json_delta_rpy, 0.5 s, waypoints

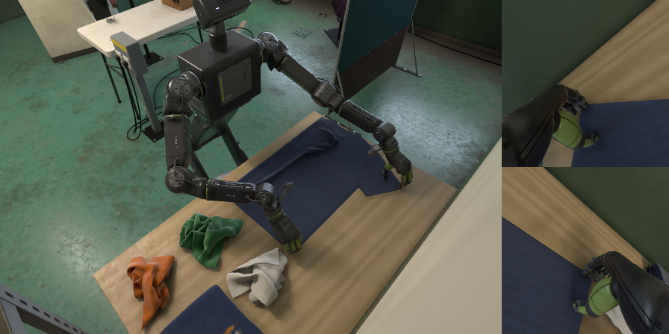R 593 -210 819, -1 0 -100, 100 0 -1, 48, tips 15 16 124, 21 78 125, 4 79 126, -13 79 121, -27 81 109. L 710 295 820, 3 0 -100, -100 0 -3, 48, tips 15 -15 125, 21 -79 126, 4 -78 126, -13 -78 122, -27 -81 109. Base. Camera 920 -639 1849, -50 42 -76, 68 73 -5

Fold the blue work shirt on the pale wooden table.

{"right": {"position": {"x": -0.2, "y": -0.3, "z": -4.9}, "rotation": {"roll": 0.0, "pitch": 0.2, "yaw": 0.2}, "thumb": {"thumb_x": 0.1, "thumb_y": -0.3, "thumb_z": 0.0}, "index": {"index_x": 0.0, "index_y": 0.2, "index_z": 0.0}, "middle": {"middle_x": 0.0, "middle_y": 0.1, "middle_z": 0.0}, "ring": {"ring_x": 0.0, "ring_y": 0.2, "ring_z": 0.0}, "little": {"little_x": 0.1, "little_y": 0.1, "little_z": 0.0}}, "left": {"position": {"x": 0.5, "y": -0.1, "z": -5.9}, "thumb": {"thumb_x": 0.1, "thumb_y": 0.3, "thumb_z": 0.0}, "index": {"index_x": 0.0, "index_y": -0.2, "index_z": 0.0}, "middle": {"middle_x": 0.0, "middle_y": -0.1, "middle_z": 0.0}, "ring": {"ring_x": 0.0, "ring_y": -0.2, "ring_z": 0.0}, "little": {"little_x": 0.1, "little_y": -0.2, "little_z": 0.0}}}
